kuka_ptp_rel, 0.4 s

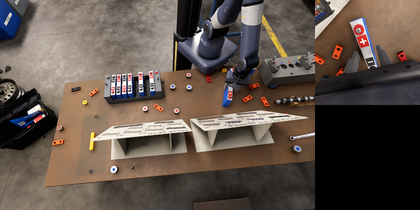R joints 18 27 120 0 32 32, 341 -94 947, 0 0 -100, -77 -64 0, 46. Torso joints 578. Base. Camera 526 -678 1756, -39 21 -90, 58 81 -7

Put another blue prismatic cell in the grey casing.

PTP_REL {A1 -0.01, A2 0.19, A3 0.03, A4 -0.04, A5 -0.20, A6 0.05}
GRIP(6.3)
